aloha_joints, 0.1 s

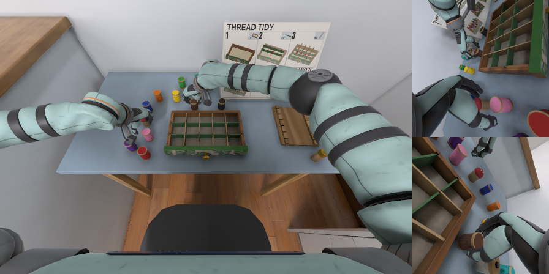R joints 90 21 -88 59 103 -44 -12, 605 54 47, 22 -14 -97, 27 96 -8, 31, tips 13 17 104, 18 61 105, 3 60 105. L joints 57 75 -60 131 67 -79 65, 446 230 87, 5 26 -97, -87 49 8, 52, tips 13 -7 105, 18 -73 106, 4 -71 105. Torso joints 242. Base. Head 0 52. Camera 133 2 532, 51 0 -86, 0 -100 0
[0.995, 1.308, -1.053, 2.279, 1.176, -1.382, 1.131, 0.65, 0.013, -0.007, 0.105, 0.018, -0.073, 0.106, 0.004, -0.071, 0.105, 1.564, 0.372, -1.541, 1.029, 1.790, -0.764, -0.207, 0.39, 0.013, 0.017, 0.104, 0.018, 0.061, 0.105, 0.003, 0.060, 0.105, 0.242, 0.000, 0.000, 0.000, -0.001, 0.901]

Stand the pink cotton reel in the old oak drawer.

[0.979, 1.299, -1.058, 2.272, 1.148, -1.372, 1.132, 0.59, 0.013, -0.010, 0.105, 0.018, -0.071, 0.106, 0.004, -0.070, 0.105, 1.564, 0.371, -1.540, 1.028, 1.791, -0.764, -0.208, 0.34, 0.013, 0.016, 0.104, 0.018, 0.060, 0.105, 0.003, 0.055, 0.105, 0.242, 0.000, 0.000, 0.000, -0.001, 0.901]
